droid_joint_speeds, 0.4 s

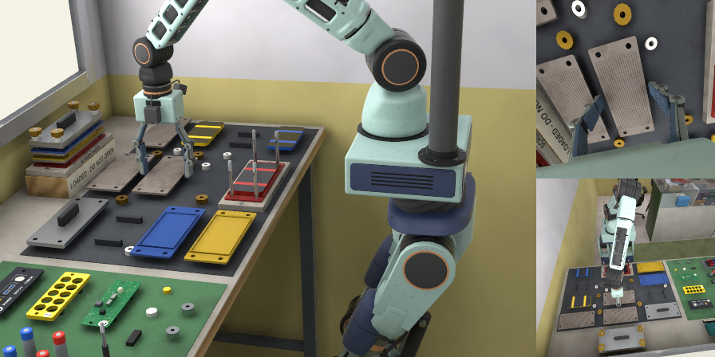R joints -19 45 -27 97 27 44 -111, 551 -3 30, 0 -1 -100, -100 -2 0, 97. Torso joints 393. Base. Camera -194 1584 776, 27 -87 -41, -96 -28 -5

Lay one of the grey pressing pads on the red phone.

[0.00, 0.00, 0.00, 0.00, 0.00, 0.00, 0.00, 0.44, 0.000, 0.000, 0.000, 0.000]
